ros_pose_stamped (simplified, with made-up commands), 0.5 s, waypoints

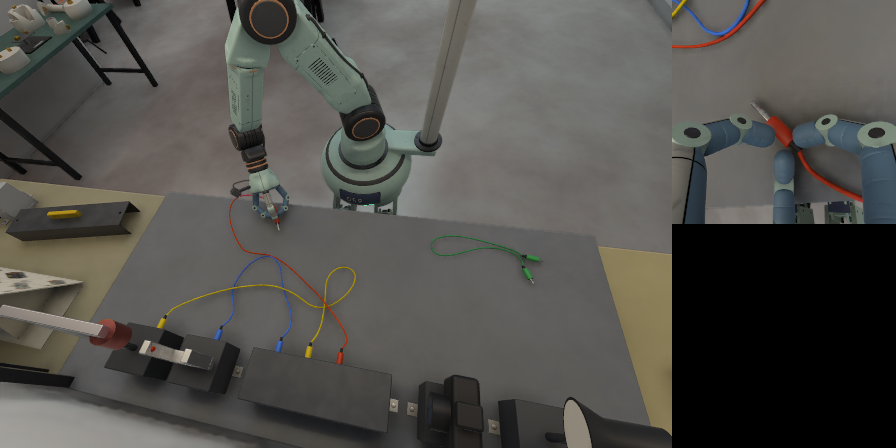R 226 -229 11, 54 30 -79, -69 -38 -61, 18, tips 0 -17 133, 15 9 133, -14 8 133. Base. Camera 683 114 753, -51 -18 -84, -18 98 -9
pose: {position: {x: 0.2255, y: -0.2292, z: 0.0108}, orientation: {x: -0.815, y: 0.481, z: -0.164, w: 0.278}}
gripper: {position: 0.0176}
thumb: {thumb_x: 0.0000, thumb_y: -0.0171, thumb_z: 0.1326}
index: {index_x: 0.0145, index_y: 0.0086, index_z: 0.1325}
middle: {middle_x: -0.0143, middle_y: 0.0083, middle_z: 0.1325}
base: {forward: 0.0000, left: 0.0000, turn_left: 0.000}

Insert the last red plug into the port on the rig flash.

pose: {position: {x: 0.2260, y: -0.2297, z: 0.0024}, orientation: {x: -0.815, y: 0.481, z: -0.165, w: 0.278}}
gripper: {position: 0.0000}
thumb: {thumb_x: 0.0000, thumb_y: -0.0116, thumb_z: 0.1308}
index: {index_x: 0.0074, index_y: 0.0046, index_z: 0.1299}
middle: {middle_x: -0.0071, middle_y: 0.0047, middle_z: 0.1296}
base: {forward: -0.0001, left: 0.0003, turn_left: 0.000}
